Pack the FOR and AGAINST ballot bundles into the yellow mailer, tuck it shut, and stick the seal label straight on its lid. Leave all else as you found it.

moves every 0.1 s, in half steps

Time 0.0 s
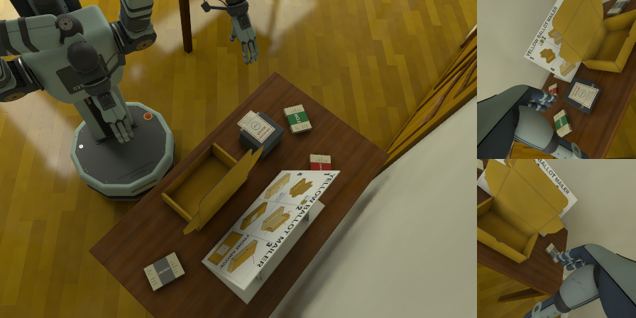C567 R432721367500600500551500414080t513490603i518589604m503590605r489590602e354669385 L513725439501600500449500586081t513510603i518411604m503411605r489410602e444667447

R496498501 L498498501
L511510496500490500500
L534530489500476500500
L555548481500466500500
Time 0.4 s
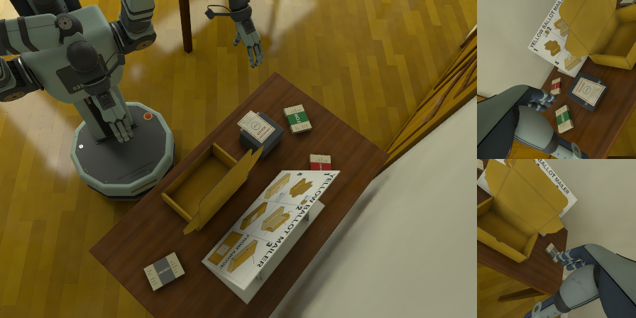C567 R432721368500600500551500414080t513490603i518589604m503590605r489590602e354669386 L517728438500600500441500581081t513510603i518411604m503411605r489410602e446668444

L566558477500458500500
L570562475499454498500
L570560475499454498500
L570560475501454497500
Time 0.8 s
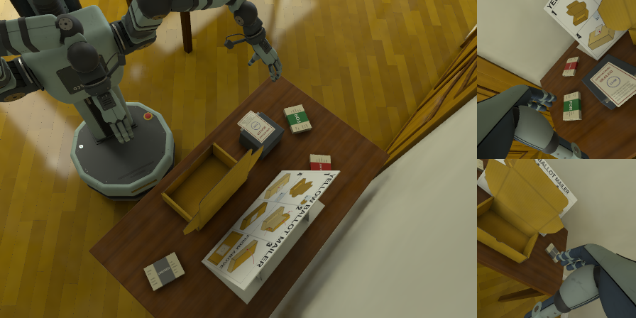C567 R432721367500600500551500414080t513490603i518589604m503590605r489590602e354669386 L535743431500600500416500554081t513510603i518411604m503411605r489410602e454674433

L572560476501454497500
L572560474499452498500
R498500501 L572562474499452498500
L572562474499454498500
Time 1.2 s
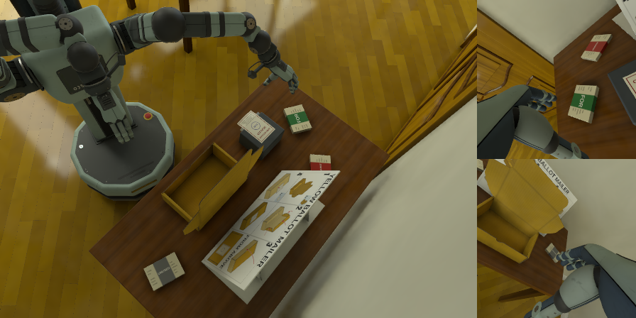C567 R432721367500600500551500414080t513490603i518589604m503590605r489590602e354669386 L549755426500600500403500525081t513510603i518411604m503410605r489410602e463685423

L572560474499454498500
L572558476499452498500
L572558476499452498500
L566554477499458498500
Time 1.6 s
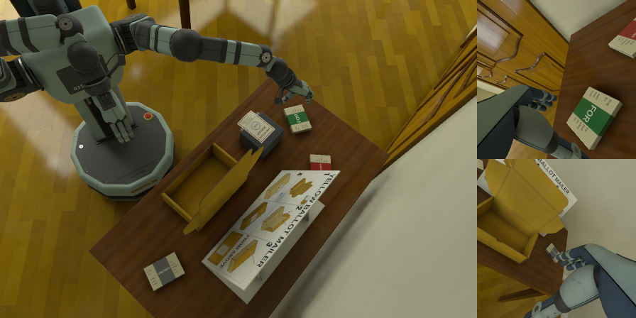C567 R432721367500600500551500414080t513490603i518589604m503590605r489590602e354669386 L568771420500600500401500486081t513510603i518411604m503411605r489410602e474699419

L557548480499462498500
L536530488499474498500
L513510495
hold
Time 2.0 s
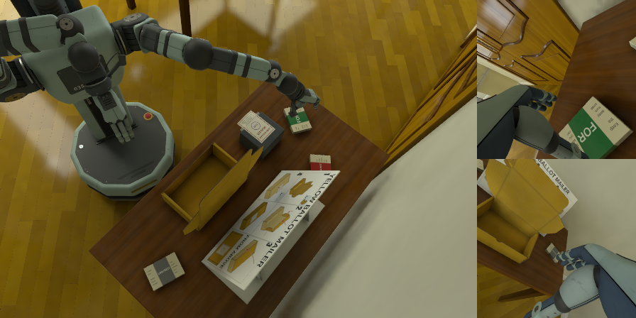C567 R432721367500600500551500414080t513490603i518589604m503590605r489590602e354669386 L575777418500600500404500471081t513510603i518411604m503411605r489410602e482709420

hold
hold
hold
hold
